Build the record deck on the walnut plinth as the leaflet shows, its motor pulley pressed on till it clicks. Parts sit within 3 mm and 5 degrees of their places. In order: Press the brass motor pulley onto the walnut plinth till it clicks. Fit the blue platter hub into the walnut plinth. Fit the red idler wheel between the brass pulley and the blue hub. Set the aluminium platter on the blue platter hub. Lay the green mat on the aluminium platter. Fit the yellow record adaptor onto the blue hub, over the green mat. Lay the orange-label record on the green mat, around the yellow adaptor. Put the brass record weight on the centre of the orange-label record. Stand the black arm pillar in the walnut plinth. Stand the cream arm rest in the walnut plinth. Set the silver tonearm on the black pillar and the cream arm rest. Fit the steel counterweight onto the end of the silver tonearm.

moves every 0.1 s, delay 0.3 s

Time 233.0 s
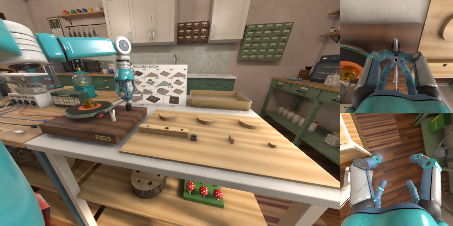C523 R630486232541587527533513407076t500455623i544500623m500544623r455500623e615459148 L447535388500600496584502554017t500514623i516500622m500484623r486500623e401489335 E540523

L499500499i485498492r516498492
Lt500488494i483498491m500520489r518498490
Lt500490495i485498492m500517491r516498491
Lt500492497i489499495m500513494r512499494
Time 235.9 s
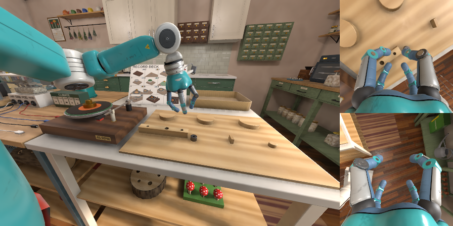C523 R630486232541587527533513407076t500455623i544500623m500544623r455500623e615459147 L515537345526596506596474490036t500524623i525500623m500476623r475500623e434506339 E540523

L501515498498503500500
L499508500499501500500
hold
hold
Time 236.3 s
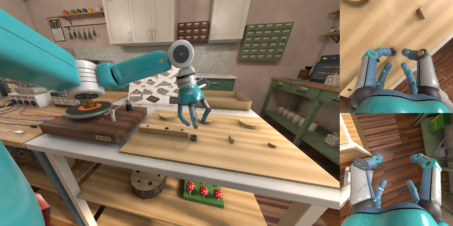C523 R630486232541587527533513407076t500455623i544500623m500544623r455500623e615459147 L520547340527596496594473482036t500524623i525500623m500476623r475500623e436511337 E540523

hold
Lt500510500m500509500
Lt500526501m500513498
Lt500528502m500518492
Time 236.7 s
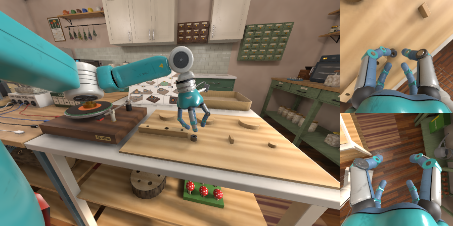C523 R630486232541587527533513407076t500455623i544500623m500544623r455500623e615459147 L520548340527596495594473482036t500524623i525500623m500476623r475500623e436511337 E540523

Lt500530498m500518491
Lt500532492m500517490
Lt500530490m500515488
Lt500521491m500514487
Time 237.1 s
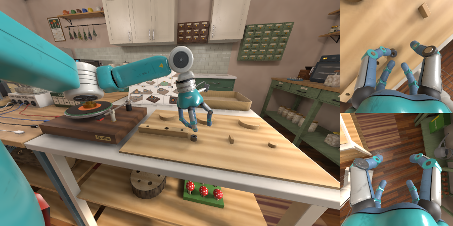C523 R630486232541587527533513407076t500455623i544500623m500544623r455500623e615459147 L520548340527596495594473482049t500555625i525500623m500493618r475500623e436511337 E540523

Lt500514493m500513486
Lt500510495m500512486
Lt500508496m500508488
Lt500508495m500505490
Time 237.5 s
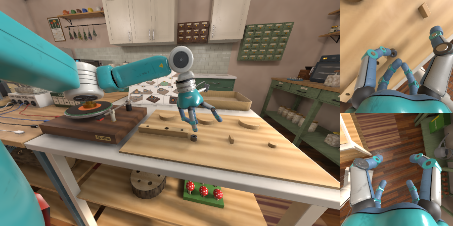C523 R630486232541587527533513407076t500455623i544500623m500544623r455500623e615459147 L520548340527596495594473482062t500585614i525500623m500510604r475500623e436511337 E540523

Lt500508494m500502492
L500500499t500505496m500501496
L499503499t500505496m500500497
L498508499t500504496m500500497
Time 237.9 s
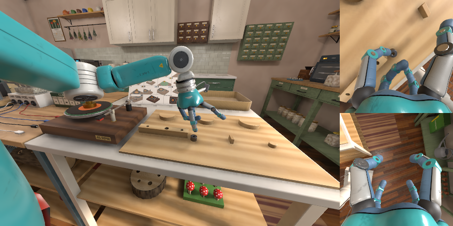C523 R630486232541587527533513407076t500455623i544500623m500544623r455500623e615459147 L520548340527596495594473482065t500597608i525500623m500518590r475500623e436511337 E540523

L498513500m500500497
L498515499m500500497
L499515499m500500497
L499513500m500500497
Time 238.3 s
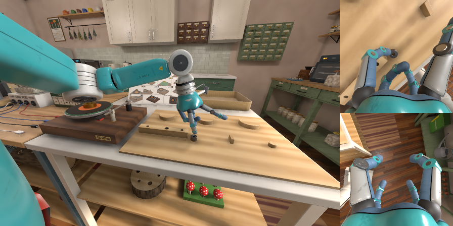C523 R630486232541587527533513407076t500455623i544500623m500544623r455500623e615459147 L520551340527596495594473482070t500602603i525500623m500518587r475500623e436512336 E540523

L499510500m500499497
L500506500m500499497
L500502499m500499497
Lm500499497
